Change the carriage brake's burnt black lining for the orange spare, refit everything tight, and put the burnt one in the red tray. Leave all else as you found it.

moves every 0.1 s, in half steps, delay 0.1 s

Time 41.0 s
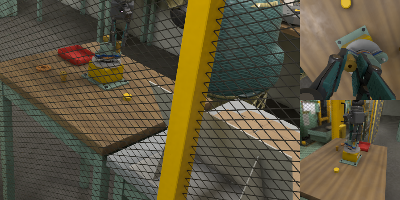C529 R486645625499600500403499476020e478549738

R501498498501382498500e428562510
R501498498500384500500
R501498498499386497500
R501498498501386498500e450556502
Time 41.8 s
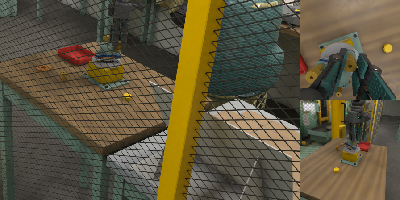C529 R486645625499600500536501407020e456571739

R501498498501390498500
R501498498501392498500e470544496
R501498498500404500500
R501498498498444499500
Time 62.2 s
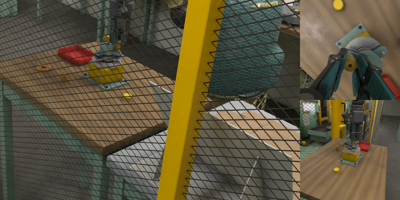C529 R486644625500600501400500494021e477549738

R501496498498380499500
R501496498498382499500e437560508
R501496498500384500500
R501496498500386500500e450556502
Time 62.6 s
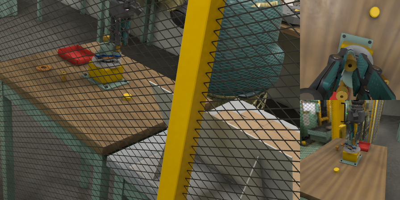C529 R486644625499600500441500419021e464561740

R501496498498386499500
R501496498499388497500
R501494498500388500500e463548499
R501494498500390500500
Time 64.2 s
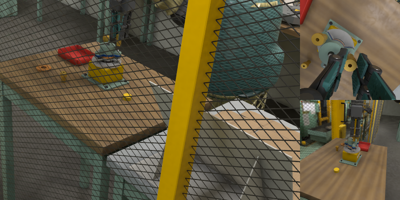C529 R488635624500600500579500439021e452577738

R550466472500602500500e553434474
R566488465500600500500e556436462
R564516464500600500500e556444457
R556542469498600499500e553452462
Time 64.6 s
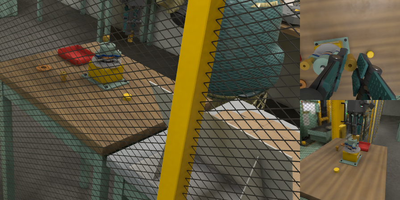C529 R500632617499600500516500401021e464563731

R542560477498602499500e549460466
R532574482498604499500e547464465
R527582486498604499500e548466464
R524588487498608499500e555466459
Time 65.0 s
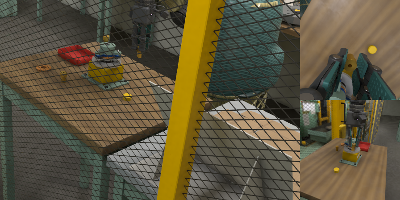C529 R508648612500600500443500418021e475555723

R522588487500610500500e561466453
R520590491500612500500e570468446
R514586492498604499500e569470448
R507576497497592501500e562476451
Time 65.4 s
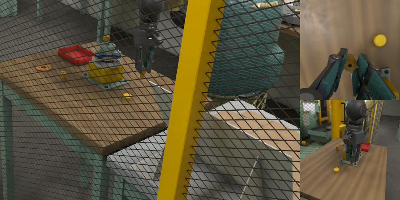C529 R512667610500600500401500485021e489548711

R500560500500568500500e547486461
R500540500500534500500e523498477
R500520500
hold
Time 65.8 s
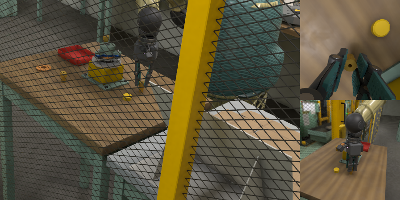C529 R512676610500600500401500517021e495547705

hold
hold
R502502501500500500514
hold
R500500500
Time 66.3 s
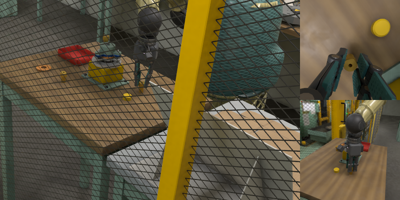C529 R512677610500600500401500517035e496547705

hold
hold
hold
R500494500500502500500
R502470501500520500500
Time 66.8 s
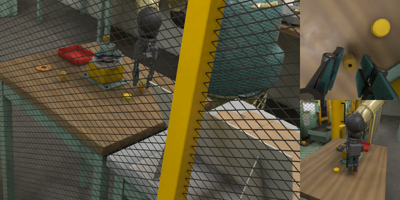C529 R512676610500600500401500517035e496547706

R499444502500542500500
R494416506500570500500
R486400512500592500500e574442545
R477392519500602500500
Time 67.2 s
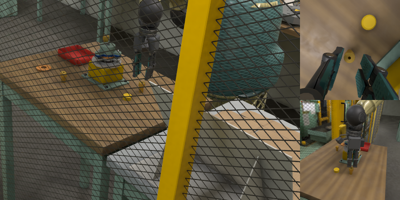C529 R511663611500600500415500553035e508537713

R467396524500604500500
R451408534501604498500
R438424544501604498500e574466540
R423454554500604500500e562476528
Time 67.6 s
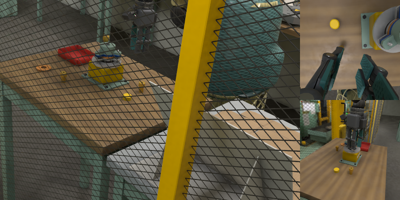C529 R502641617500600500478500597035e525527723

R412480561502604501500e557482514
R407494565502604501500
R412500561500602500500
R426516553500602500500
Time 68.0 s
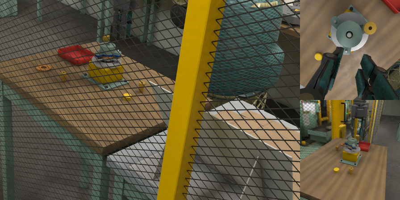C529 R483637631501600499553500585035e537524724

R447534538502594501500e544506450
R472540518503558502500
R491536506502522501500
R499520502
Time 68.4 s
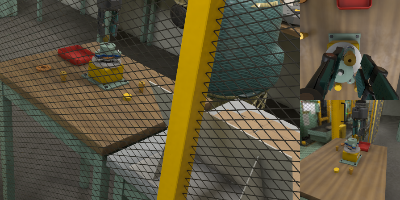C529 R474643637501600500590499545035e542525716

hold
hold
hold
hold
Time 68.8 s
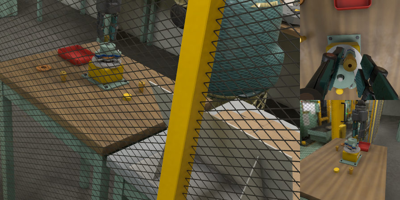C529 R474645638500600500590500544035e542525716

R500500500500496500465
R501500498500484500500
R501500498500444500500
R500500500500404500500e420500559
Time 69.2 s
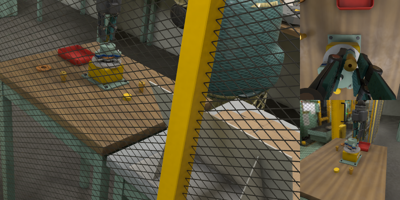C529 R474645638500600500580500560021e538525719

R501500498500384500500
R501500498500380500500e391512572
R501500498500380500500
R501500498499380497500
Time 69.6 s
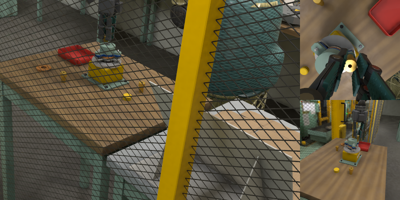C529 R474645638499600501505499600020e517527733

R501498498499378497500e387538563
R501498498499380497500
R501498498499378497500e392552551
R501498498498378499500
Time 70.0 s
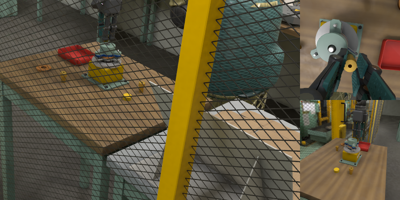C529 R474645638499600501425499566020e495536744

R501498498498380499500e402560541
R501498498499382497500
R501498498501380498500e415566528
R501498498500380500500
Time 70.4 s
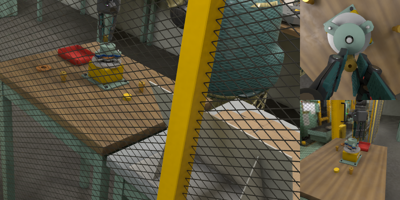C529 R474645637499600501402499482020e477548751

R501498498498382499500
R501498498499384497500e437560515
R501498498501386498500
R501498498501386498500e448556508
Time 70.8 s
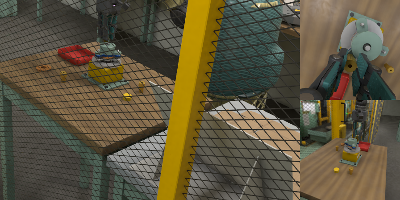C529 R474645637499600500450500413020e464560754

R501498498500388500500
R501500498500388500500
R501500498500392500500e461548502
R501500498501392498500
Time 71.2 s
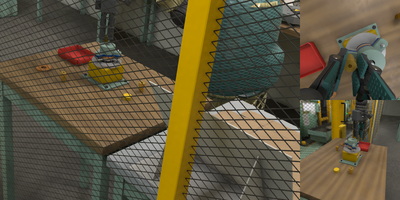C529 R474645637499600500530500405020e455571755

R501500498501392498500
R501500498500392500500e472544500
R501500498500404500500
R500500500498446499500
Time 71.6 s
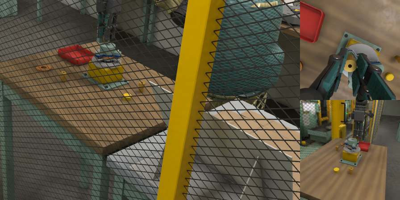C529 R474645637500600500588501453020e450579754

hold
R501500498500498500500
hold
R501500498500514500515
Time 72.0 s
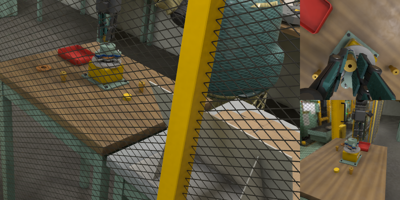C529 R474645637500600500592500460020e449580755

R501500498500554500511
R500500500501592498500e518470501
R502498501500608500500
R503498499500608500500
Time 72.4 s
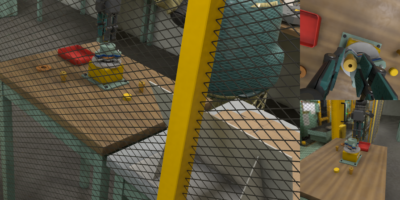C529 R473645637500600500555500417031e453574755

R503498499500608500500e531460500
R503500499500608500500
R500500500500610500500
R500498500500612500500e539452498
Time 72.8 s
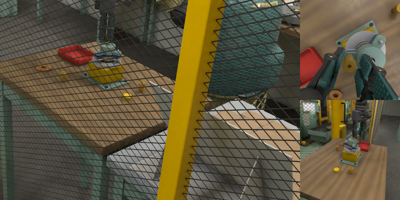C529 R474645637500600500478500402031e460564754

R503498499500614500500
R500500500500614500500e549450492
R500498500500616500500
R502498501500616500500e559444487
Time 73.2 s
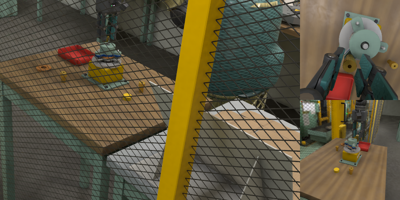C529 R474645637500600500412501453031e471554753

R503498499500618500500
R501500498500620500500e575442477
R501498498500622500500
R500498500500620500500e584444469
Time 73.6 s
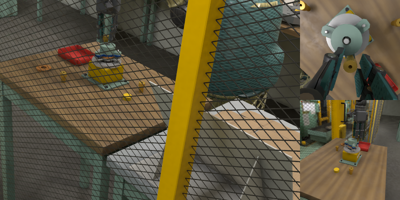C529 R474645637501600500408501539031e487541748

R500498500500620500500
R500500500500618500500e594452457
R503498499500618500500
R502498501500618500500e601464449
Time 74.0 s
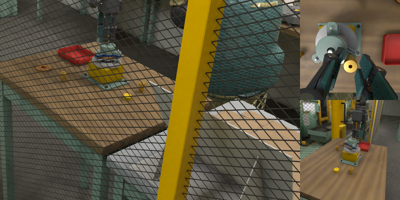C529 R474645637501600500473500596031e507531738

R500498500500620500500
R501500498500620500500e602478436
R501500498500620500500
R502500501500618500500e601492430
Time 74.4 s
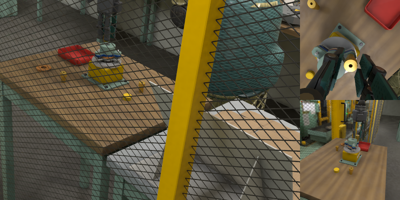C529 R474645637501600500559500581031e529525725

R500500500500574500469
R500500500502480501500
R499500502502408501500e422504556
R498500503500382500500
